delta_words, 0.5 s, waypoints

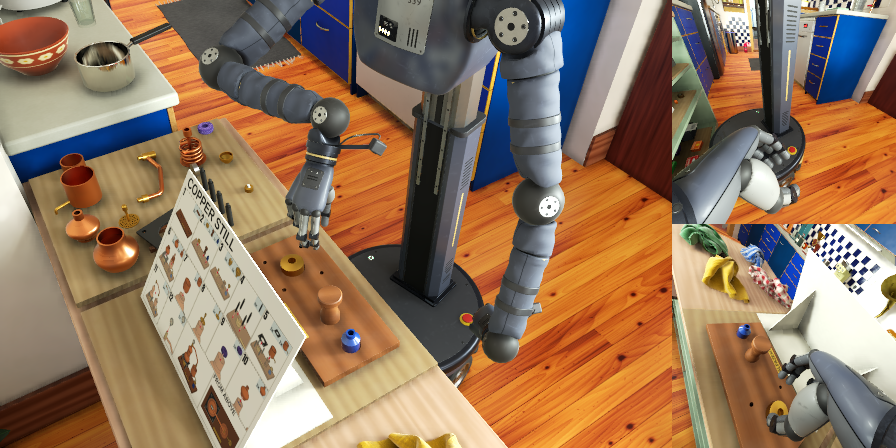R -36 814 816, 1 100 -1, -38 0 -93, 49, tips 15 15 124, 24 79 125, 6 79 125, -10 40 66, -21 39 59. L 404 1174 853, 55 79 29, 48 -1 -88, 37, tips 15 -21 124, 21 -72 126, 4 -73 125, -13 -73 121, -28 -75 109. Base. Camera 1758, 0 70 72, 100 0 0

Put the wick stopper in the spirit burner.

R left 121 down 39 away 159 cw 15 open 1t500500500r500500500l500500500 L right 0 tipaway 0 open 1t500500500i500500500m500500500r500500500l500500500 B500500500
